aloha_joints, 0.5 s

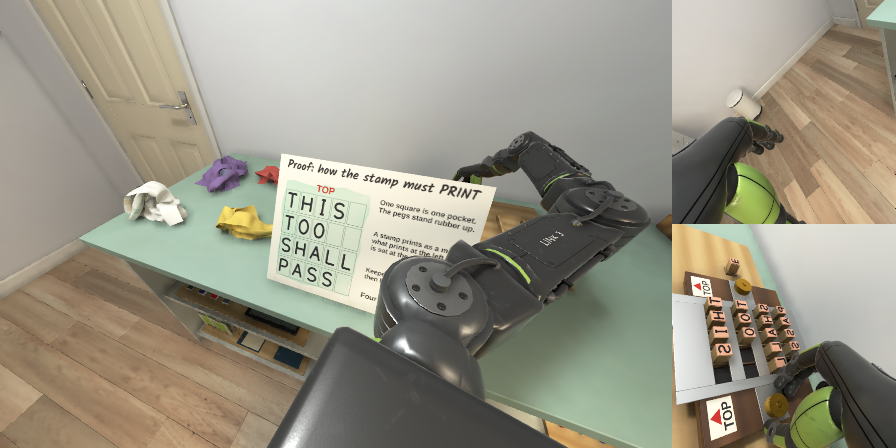R joints 89 127 -89 53 115 -62 -44, 12 -823 56, 0 0 -100, 80 -60 0, 32, tips 15 23 124, 23 70 125, 7 71 125, -10 40 66, -22 39 59. L joints 90 52 -56 100 69 -97 40, 523 267 226, 0 0 -100, -100 0 0, 96, tips 15 12 123, 21 -106 124, 4 -106 125, -13 -107 122, -28 -104 102. Torso joints 307. Base. Head -60 40. Camera 61 -76 465, 38 -66 -65, -87 -50 0
[1.571, 0.903, -0.974, 1.745, 1.205, -1.692, 0.703, 1.00, 0.015, 0.012, 0.123, 0.021, -0.106, 0.124, 0.004, -0.106, 0.125, -0.013, -0.107, 0.122, -0.028, -0.104, 0.102, 1.550, 2.225, -1.550, 0.919, 2.009, -1.088, -0.765, 0.34, 0.015, 0.023, 0.124, 0.023, 0.070, 0.125, 0.007, 0.071, 0.125, -0.010, 0.040, 0.066, -0.022, 0.039, 0.059, 0.307, 0.000, 0.000, 0.000, -1.052, 0.701]

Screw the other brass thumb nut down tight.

[1.571, 0.904, -0.974, 1.745, 1.205, -1.692, 0.702, 1.00, 0.015, 0.012, 0.123, 0.021, -0.106, 0.124, 0.004, -0.106, 0.125, -0.013, -0.107, 0.122, -0.028, -0.104, 0.102, 1.553, 2.220, -1.548, 0.908, 2.011, -1.100, -0.789, 0.28, 0.015, 0.028, 0.124, 0.023, 0.066, 0.125, 0.007, 0.067, 0.125, -0.010, 0.041, 0.066, -0.021, 0.039, 0.059, 0.307, 0.000, 0.000, 0.000, -1.050, 0.700]
